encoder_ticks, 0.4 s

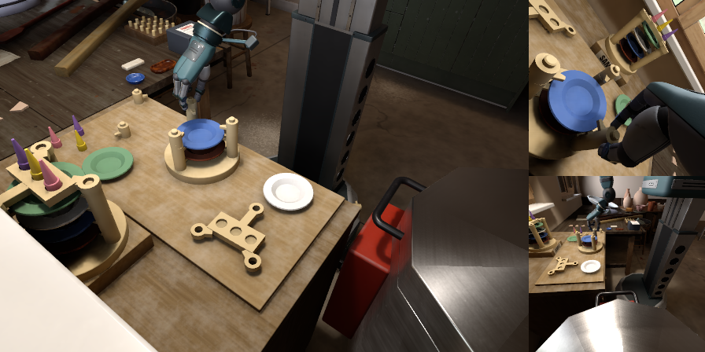R joints 13 56 134 -47 -18, 444 -82 851, -1 -19 -98, 100 3 -1, 14, tips 15 25 124, 15 65 126, 7 43 70. Torso joints 772. Camera 912 448 1294, -60 -40 -70, -60 80 5
2192,2683,3570,1512,1844,14,15,25,124,15,65,126,7,43,70,772

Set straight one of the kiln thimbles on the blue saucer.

2192,2683,3570,1512,1843,20,15,23,124,15,71,126,7,43,71,772
